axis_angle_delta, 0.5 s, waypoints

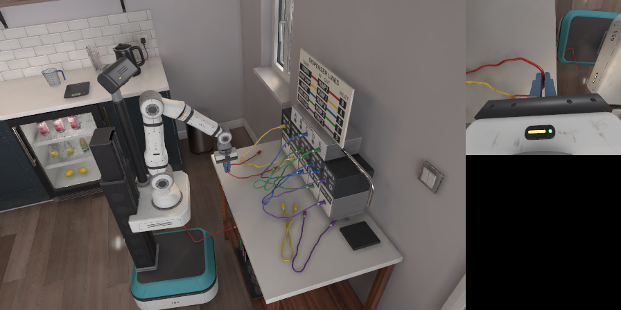R 391 46 866, 1 0 -100, -99 -15 -1, 5. Base. Camera 334 -1244 1997, 6 78 -63, 99 -12 -6

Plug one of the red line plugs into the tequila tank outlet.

position: -1.2 -0.3 -6.0; rotation: 0.26 0.96 -0.09 0.5; gripper: 0.0
base: 0.0 0.0 0.0
